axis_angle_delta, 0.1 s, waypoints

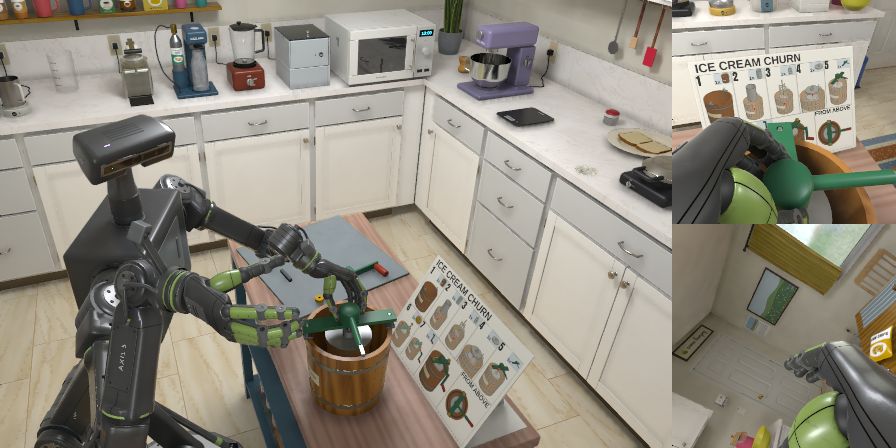R 409 -438 1454, 95 26 15, 27 -96 -4, 96, tips 15 -12 123, 21 106 124, 4 106 125, -13 107 122, -28 104 102. L 504 -23 1051, 25 -54 -80, -91 -41 -1, 42, tips 15 -19 124, 21 -75 126, 4 -77 126, -13 -72 122, -28 -70 109. Base. Camera 489 -1047 1946, -1 84 -54, 100 3 1

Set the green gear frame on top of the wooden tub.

right position: 0.0 0.0 0.0; rotation: -0.58 -0.81 -0.11 0.1
left position: 0.0 0.0 -0.6; rotation: -0.88 -0.44 -0.19 0.1; gripper: 2.7; thumb: 0.4 -3.4 -1.1; index: 0.0 2.3 -0.6; middle: 0.0 1.5 -0.4; ring: 0.1 0.3 0.0; little: 0.0 0.0 0.0
base: 0.0 0.0 0.0
